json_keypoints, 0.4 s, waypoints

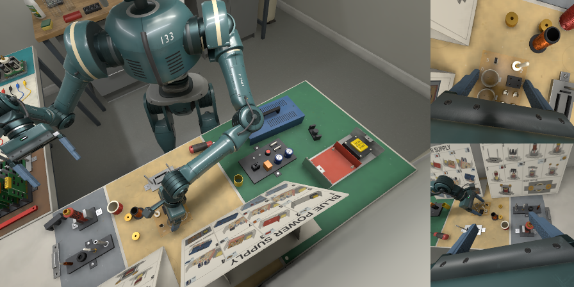R 432 -294 259, 63 43 -64, 57 -82 1, 110. L 537 -40 18, 15 -36 -92, -92 -39 0, 95. Base. Camera 721 175 747, -52 -3 -85, 10 99 -9
{"right": {"points": [356.1, -346.2, 335.9, 394.8, -241.0, 258.1, 469.2, -347.6, 259.5]}, "left": {"points": [518.6, 3.4, 128.9, 483.8, -61.9, 18.3, 590.0, -17.3, 18.4]}, "base": [0.0, 0.0, 0.000]}

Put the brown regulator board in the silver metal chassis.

{"right": {"points": [355.8, -345.2, 336.4, 394.5, -240.0, 258.5, 468.8, -346.6, 259.9]}, "left": {"points": [517.6, 3.4, 130.7, 507.1, -52.1, 20.1, 566.6, -27.1, 20.7]}}
